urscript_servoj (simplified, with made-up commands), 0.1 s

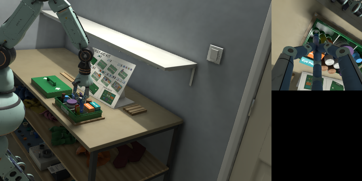R joints 33 19 124 6 32 -126, 314 -215 129, -2 0 -100, 2 100 0, 3, tips 0 -11 146, 7 6 145, -7 6 145. Torso joints 286. Base. Camera -406 -1406 779, 63 68 -38, 77 -63 14
servoj([0.5698, 0.3255, 2.1635, 0.0973, 0.5651, -2.2020])
rq_move(249)
set_thumb([0.000, -0.011, 0.146])
set_index([0.007, 0.006, 0.145])
set_middle([-0.007, 0.006, 0.145])
set_torso([0.286])
set_base([0.000, 0.000, 0.0000])

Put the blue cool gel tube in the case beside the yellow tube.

servoj([0.5765, 0.3516, 2.1830, 0.1309, 0.5034, -2.2752])
rq_move(255)
set_thumb([0.000, -0.004, 0.143])
set_index([0.003, 0.002, 0.142])
set_middle([-0.002, 0.002, 0.142])
